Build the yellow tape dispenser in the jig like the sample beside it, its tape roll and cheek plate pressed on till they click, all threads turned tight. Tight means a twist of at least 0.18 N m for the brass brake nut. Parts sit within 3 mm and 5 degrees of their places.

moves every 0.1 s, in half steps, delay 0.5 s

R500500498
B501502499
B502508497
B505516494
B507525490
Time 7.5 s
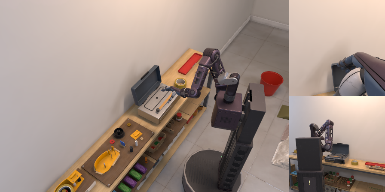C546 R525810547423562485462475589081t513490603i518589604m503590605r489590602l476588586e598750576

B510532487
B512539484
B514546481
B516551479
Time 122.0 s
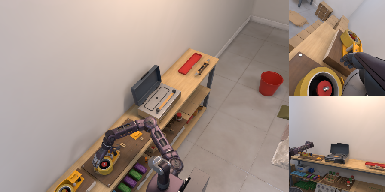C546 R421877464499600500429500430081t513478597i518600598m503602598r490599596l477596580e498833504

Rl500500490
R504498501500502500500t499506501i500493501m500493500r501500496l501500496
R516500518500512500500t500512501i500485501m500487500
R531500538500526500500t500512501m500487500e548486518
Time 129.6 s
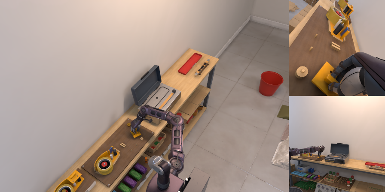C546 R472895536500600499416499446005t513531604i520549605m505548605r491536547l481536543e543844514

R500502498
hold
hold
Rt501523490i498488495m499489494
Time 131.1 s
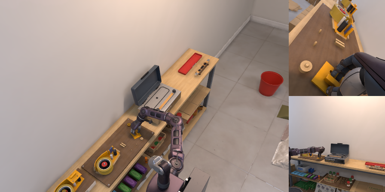C546 R472896536500600499416500446031t513517605i520562605m505561605r491534550l481534545e543844514

R500498498498500500500
Rl501500501
hold
Rt500499500i500501500m500499500
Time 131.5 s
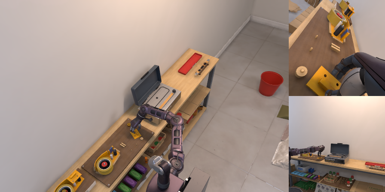C546 R472889536500600500416500446029t513519604i520560605m505560605r491534554l481534548e544842513

Rt500493501i499509501m500493497
Rt499483501i496519501m499480480
Rt500475499i495525499m500479468
Rt500477498i495520497m499487467l500499501
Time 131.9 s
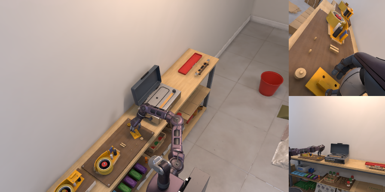C546 R472889536500600499416499446029t513519604i520560605m505560605r492534555l482534549e543842513

Ri498511497m501495477
Ri497504499m501498491
Rm501499495
Rm500500497
hold
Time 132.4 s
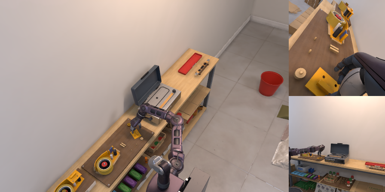C546 R472889536500600499416499446053t512496605i516585605m504538575r492534555l482533549e543842513

Rt500504501i500497501
R498498498500510500500t501510499i500489497
R498500498502526500500t500514495i500484491
R500500498502542500500t500514489i500486487
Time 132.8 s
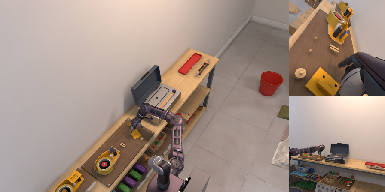C546 R472889536500600499416499446061t512490603i513589604m505536564r492534555l482533550e543842513

R502502498502556500500t500511490i500494493
R502502498500564500500t500511497i501491499m500500499r500500499l500500499e546500490
R500502498500564500500t500500497i500499498m501500500r500499500l501500500
R498502498500566500500t500505499i501494498m500500499r500500499
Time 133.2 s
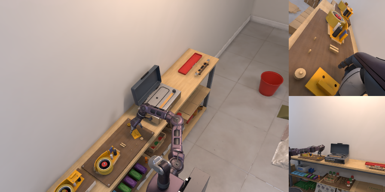C546 R471889536500600499412499453045t513499603i513577602m505537562r492534555l482533550e545843513

R498502498500566500500t501514496i502487495m500500498r500500498l500501498
R500502498502568500500t500498498i500503499m500500501r500501500l500500501
R500500500502566500500t500494498i499507499m500500501r500500501l500500501
R500502500500566500500
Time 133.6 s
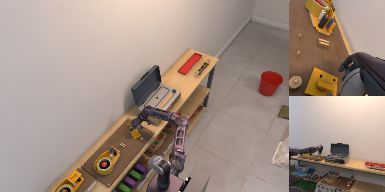C546 R472890536500600499401500487028t513511595i513567595m505537562r492534555l482533550e554843511

R498502500500568500500e488488502
R498502498502568500500
R498500498502566500500
R500510500500550500500
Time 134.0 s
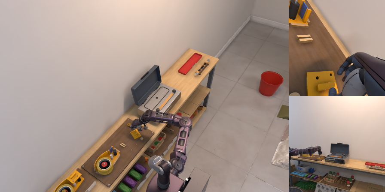C546 R472890536500600500406500533021t513516592i514563591m505536562r492534554l482533549e558843510

R500520500500528500500
R500520500500512500500
hold
hold
